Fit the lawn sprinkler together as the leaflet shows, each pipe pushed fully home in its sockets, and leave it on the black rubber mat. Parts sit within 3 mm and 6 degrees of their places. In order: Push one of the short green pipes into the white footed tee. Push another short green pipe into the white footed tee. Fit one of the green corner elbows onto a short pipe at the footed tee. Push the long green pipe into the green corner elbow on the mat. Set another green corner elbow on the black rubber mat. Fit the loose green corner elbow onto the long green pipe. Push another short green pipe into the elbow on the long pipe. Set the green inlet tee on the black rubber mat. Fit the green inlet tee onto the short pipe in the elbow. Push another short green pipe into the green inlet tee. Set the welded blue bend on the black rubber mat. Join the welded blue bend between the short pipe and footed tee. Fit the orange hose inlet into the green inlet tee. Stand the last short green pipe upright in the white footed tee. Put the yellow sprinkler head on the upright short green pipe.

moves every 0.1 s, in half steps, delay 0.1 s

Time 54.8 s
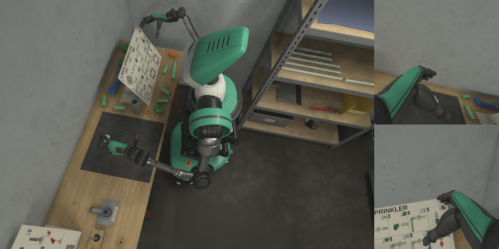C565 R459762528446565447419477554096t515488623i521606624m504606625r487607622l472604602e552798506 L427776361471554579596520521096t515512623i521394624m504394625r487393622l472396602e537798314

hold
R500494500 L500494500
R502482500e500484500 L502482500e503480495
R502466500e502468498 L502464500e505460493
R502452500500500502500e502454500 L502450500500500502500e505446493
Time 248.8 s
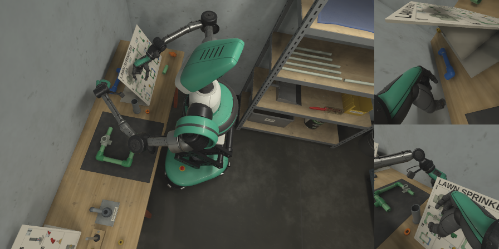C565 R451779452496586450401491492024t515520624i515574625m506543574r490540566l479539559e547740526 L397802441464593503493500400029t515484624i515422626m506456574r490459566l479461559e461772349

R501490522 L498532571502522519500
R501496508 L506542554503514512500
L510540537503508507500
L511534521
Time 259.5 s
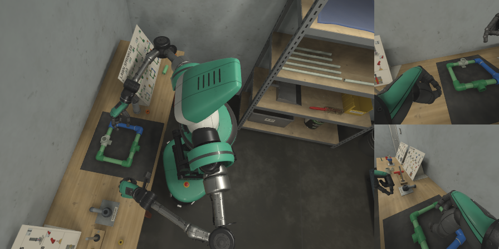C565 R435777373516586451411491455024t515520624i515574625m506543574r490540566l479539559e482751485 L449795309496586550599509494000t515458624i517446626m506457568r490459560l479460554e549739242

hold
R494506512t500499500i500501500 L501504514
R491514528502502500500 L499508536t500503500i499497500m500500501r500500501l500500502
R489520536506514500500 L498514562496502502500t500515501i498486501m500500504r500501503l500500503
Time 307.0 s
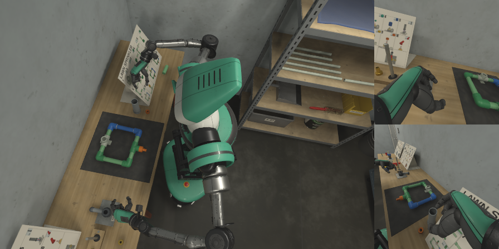C565 R453777437516586452411492456030t515516624i515577626m506544574r490540566l478539559e547750490 L439807286479564574598508520030t515484624i515422625m507457574r490460566l479461559e547743242

B494482493
L500496506500500502500 B490472489
R500500508498500500500 B487464486
B485459484
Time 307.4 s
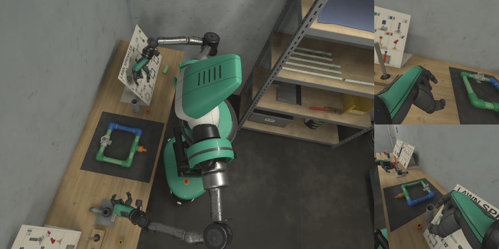C565 R455777445515587452410492457030t515516624i515577626m506544574r490540566l478539559e551750497 L438808295481564575598509518030t515484624i515422625m507457574r490460566l479461559e546743249

B484456483
B484455482
B485457483
B486461484
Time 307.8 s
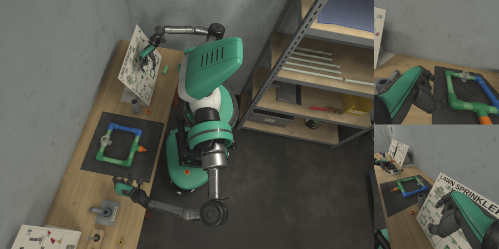C565 R462777469512586451408491462030t515516624i515577626m506544574r490540566l478539559e560750516 L437807320484564575599509513030t515484624i515422625m507457574r490460566l479461559e543743269

B487466487
B490473490
B494482493
hold
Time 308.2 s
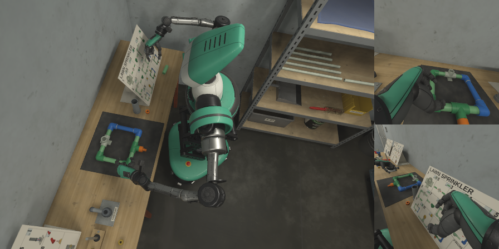C565 R469777489510586450407491466030t515516624i515577626m506544574r490540566l478539559e568750531 L438807340487564576599509509030t515484624i515422625m507457574r490460566l479461559e541743284

hold
hold
hold
hold
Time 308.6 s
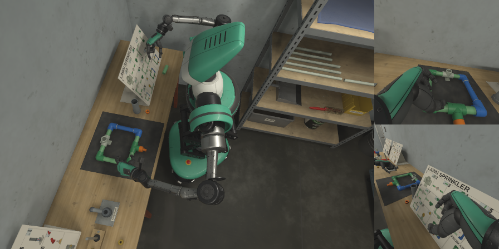C565 R469777490510586451406492466030t515516624i515577626m506544574r490540566l478539559e569750532 L438807342487564576599509509030t515484624i515422625m507457574r490460566l479461559e541743286

hold
hold
R500500498
hold
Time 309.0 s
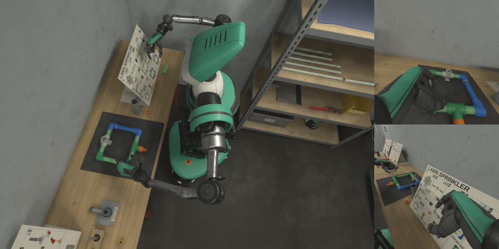C565 R469777491510586450406491466030t515516624i515577626m506544574r490540566l478539559e569750532 L438807342487564576599509509030t515484624i515422625m507457574r490460566l479461559e541743286

hold
hold
L504494516t500498500i500501500
L509490533t501494500i501505500m500500499r500500499
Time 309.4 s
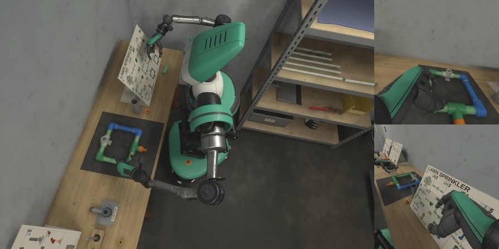C565 R469777490510586450406491466030t515516624i515577626m506544574r490540566l478539559e569750532 L438807342487564576599509509030t515484624i515422625m507457574r490460566l479461559e541743286

L516484554500502500500t500497500i500502500m499500500r500499500
L520480568498504500500t500497500i500503500
L521478570498506502500t500501500i500500501m500500501r500500501
L518482562498506502500
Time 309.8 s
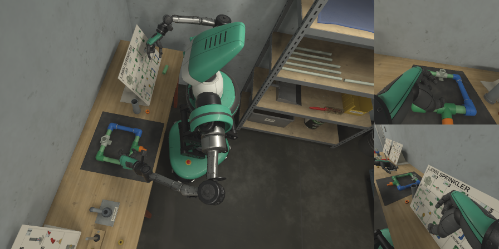C565 R469777490510586451406492466030t515516624i515577626m506544574r490540566l478539559e569750532 L441804352488564576599509507024t515480624i515425625m506457574r490459566l479461559e541743286

L515484556500506500500t500501500
L514482554500506500500i500500499
L515482560498508502500
L518482568498510502500
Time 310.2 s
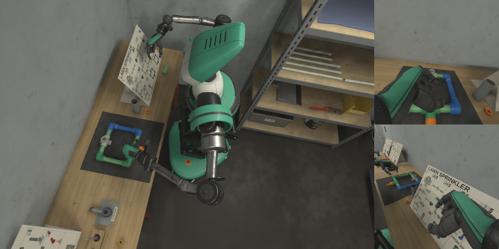C565 R469777490510586450406492466030t515516624i515577626m506544574r490540566l478539559e569750532 L444801364491565576599510503025t515481624i515425626m506457574r490460566l479461559e540743286

L519480572498510500500
L522478580496510503500
L527472595497514505500
L531468611497516505500e446530514
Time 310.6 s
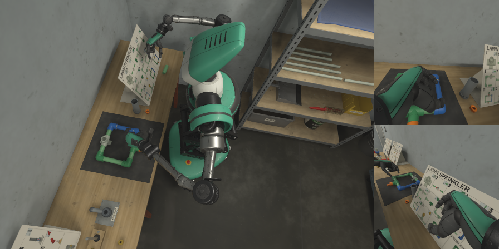C565 R469777490510586451406491466030t515516624i515577626m506544574r490540566l478539559e569750532 L449796380496566575599512495025t515481624i515425625m506457574r490460566l479461559e535746287

L532466617496516503500
L530470619497516505500
L532480618497518505500
L533490620499516504500
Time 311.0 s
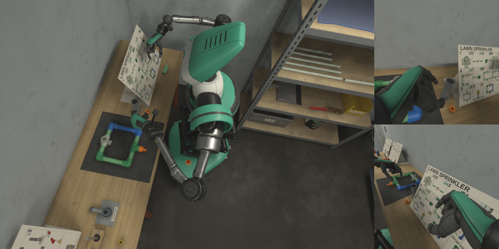C565 R469777490510586451406491466030t515516624i515577626m506544574r490540566l478539559e569749532 L455790404503568573597514483025t515481624i515425625m506457574r490460566l479461559e522754291

L533500620499514504500e416564570
L534512620498512502500e419566581
L534524620498508502500e431572593
L534534620e449578605
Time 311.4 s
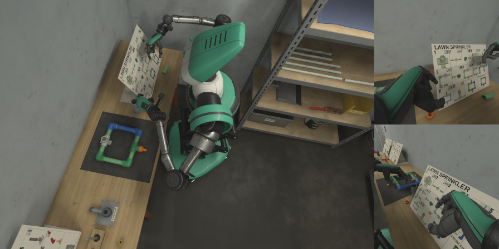C565 R469777490510586451406492466030t515516624i515577626m506544574r490540566l478539559e569750532 L463790429509569571595517472025t515481624i515425625m506457574r490460566l479461559e504768305

L534536620500502500500
L536540620
L536544620e488564617
L536544618e498554618
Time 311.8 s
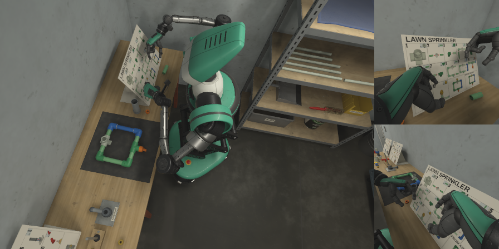C565 R469777490510586451406492466030t515516624i515577626m506544574r490540566l478539559e569749532 L470797455510570571594517470025t515481624i515425625m506457574r490460566l479461559e495783328

L534544618e506544616
L534544614e513534611
L530546605e520526602
L525546585e525520583
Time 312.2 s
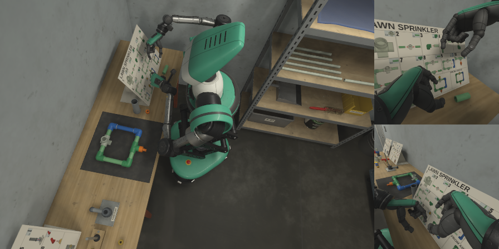C565 R469777490510586451406492466030t515516624i515577626m506544574r490540566l478539559e569750532 L477806480510570571594517470025t515481624i515425625m506457574r490460566l479461559e495792353

L520548564e523516561
L512546541e520512537
L505540517
L503526504
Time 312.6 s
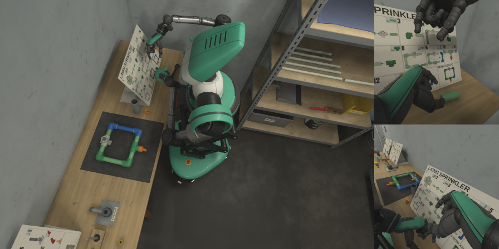C565 R469777490510586451406492466030t515516624i515577626m506544574r490540566l478539559e569750532 L481815494510570571594517470025t515481624i515425625m506457574r490460566l479461559e500796367

L500514498
hold
hold
hold
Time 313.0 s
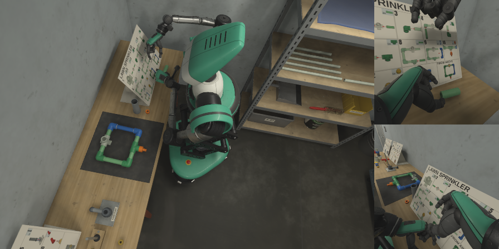C565 R469777490510586450406491466030t515516624i515577626m506544574r490540566l478539559e569750532 L482819495510570571594517470025t515481624i515425625m506457574r490460566l479461559e501797367

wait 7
L502510514
L506522527
L510528537
L510528537
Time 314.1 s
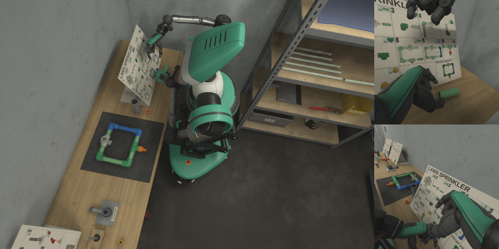C565 R469777490510586451406492466030t515516624i515577626m506544574r490540566l478539559e569750532 L482821498510570571594517470025t515481624i515425625m506457574r490460566l479461559e503797370

L509526531
L506522523t500497500i500502500
L504514516t500498500i500501500
L502508510t500494499i500505499m500500498r500500498l500500499
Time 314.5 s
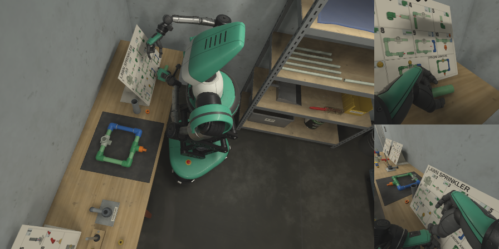C565 R469777490510586450406491466030t515516624i515577626m506544574r490540566l478539559e569750532 L484827504510570571594517470025t515481624i515425625m506457574r490460566l479461559e506798377

L501504504t500496500i500503500m500499500r500500499l500500501
Lt500496500i500503500m500500501
Li500502501m500500501r500500501
Lt500497500i500503500
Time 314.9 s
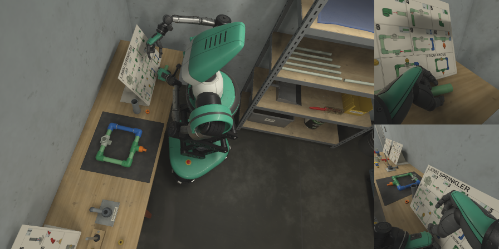C565 R469777490510586450406491466030t515516624i515577626m506544574r490540566l478539559e569750532 L484828506510570571594518470018t516476624i515429625m506456574r490460565l478461560e507798378

Lt500497500i500504500
Lt500496500i500504500
Li500504500
Lt499497500i500504500
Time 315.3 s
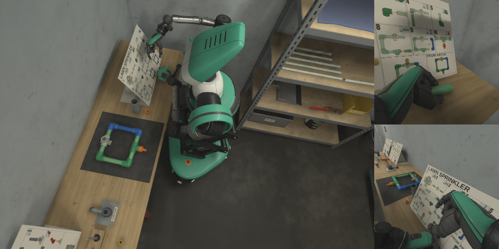C565 R469777490510586450406491466030t515516624i515577626m506544574r490540566l478539559e569750532 L484828506510570571594517470012t516472624i515433625m506457574r490460566l478461560e507798378

Lt499499500i500501500
Lt500494498i501505498m500500499r500500499l501500498
Lt501489497i501510497m500500497r500500497
Lt501488497i501512497l501500497
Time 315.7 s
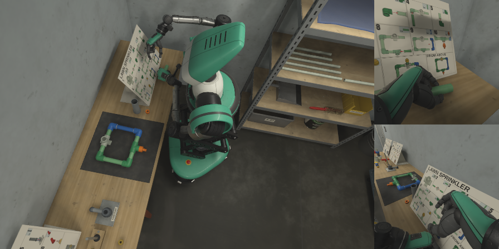C565 R469777490510586450406491466030t515516624i515577626m506544574r490540566l478539559e569750532 L484828506510570571594518470010t515471624i515434625m506457574r490460566l479461560e507798378

Lm500500497r500500497
Lm500500497r500500497l500500497
Lm500500497r500500497
Lm500500497r500500497l500500498
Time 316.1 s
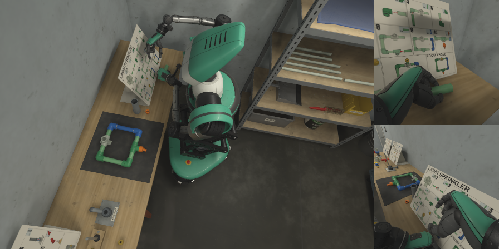C565 R469777490510586450406491466030t515516624i515577626m506544574r490540566l478539559e569750532 L484828506510570571594518470009t515470624i515435625m507456570r490460562l479461556e507798378

L500496498i502511497m500500497r500500497l500499498
L497486492
L491472483m500500497r500499498l500499498
L483456468496502501500
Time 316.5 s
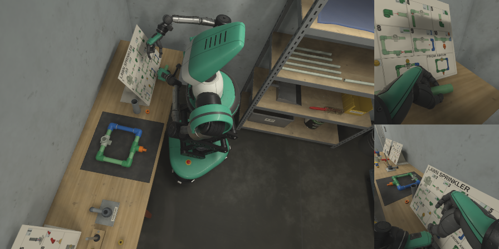C565 R469777490510586450406491466030t515516624i515577626m506544574r490540566l478539559e569750532 L484827505510570571594517470009t515470624i515435625m507456566r491460559l479460553e507798378

L479446453492504501500
L473444429486508504500m500499498r499499499l500499499
L470448409481510507500e440464422
L468456398477514508500e438454414
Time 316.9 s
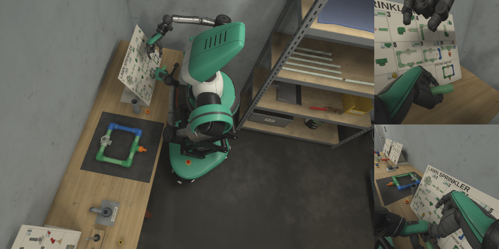C565 R469777490510586450406491466030t515516624i515577626m506544574r490540566l478539559e569750532 L480817495511574567593517467009t515470624i515435625m507456564r490459557l478459552e499795369

L470464395475514508500r500499499l500500499e446448413
L472472397473516510500e455444416
L472474399473516510500e461440419
L472476399472516512500e468438422
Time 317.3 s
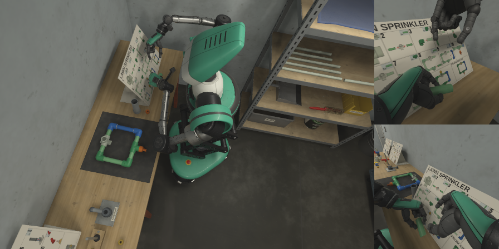C565 R469777490510586450406491466030t515516624i515577626m506544574r490540566l478539559e569750532 L473810473511585552588516455010t515470624i515435625m507455563r490458556l478458551e488785351

L472476399470516515500e476434425
L475476401470518515500e483434428
L475476403470518515500e491434429
L475478403470518517500e500436431
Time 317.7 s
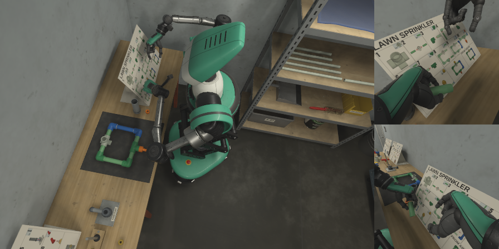C565 R469777490510586450406491466030t515516624i515577626m506544574r490540566l478539559e569749532 L468805451507594533580514442010t515470624i515435625m507455563r490458556l478458551e484772335

L475478403470518519500e508438432
L477480404473518520500e514442433
L477480404473518520500
L475480405473518522500t502488497r500499500
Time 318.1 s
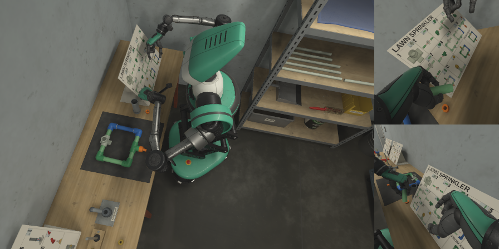C565 R469777490510586450406491466030t515516624i515577626m506544574r490540566l478539559e569750532 L462801430496599512571511430010t515470624i515435625m507455563r490458556l478458551e485759320

L475480405473518522500
L471482405475518524500
L464482408475516524500e550458442
L453484414477516524500
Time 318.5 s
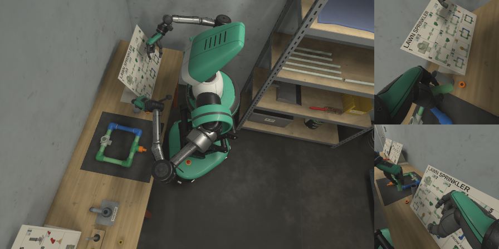C565 R469777490510586450406491466030t515516624i515577626m506544574r490540566l478539559e569750532 L456797409480598495559508420009t516470624i515435625m507455563r490457556l478458551e493750307

L439486420478516526500
L428490426480516525500
L417492436482516525500
L409494445484516525500
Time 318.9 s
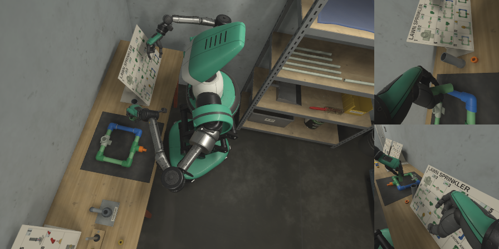C565 R469777490510586450406491466030t515516624i515577626m506544574r490540566l478539559e569750532 L443794391462591484548505412009t516470624i515435625m507455563r490457556l478458551e503744298

L404496452484514525500e498490500
L398498457486514524500e489488506
L399502459487512522500e485496508
L405512460491510520500
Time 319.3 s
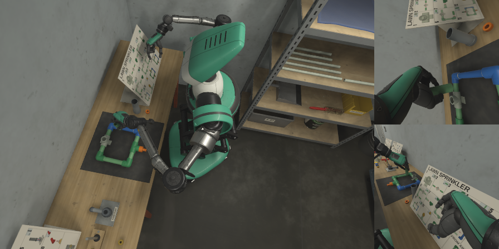C565 R469777490510586451406491466030t515516624i515577626m506544574r490540566l478539559e569750532 L423793381444581479537502407009t516470624i515435625m507455563r490457556l478458551e503742298

L416522464493510517500
L440538475494508513500
L465548485497504509500
L485544494
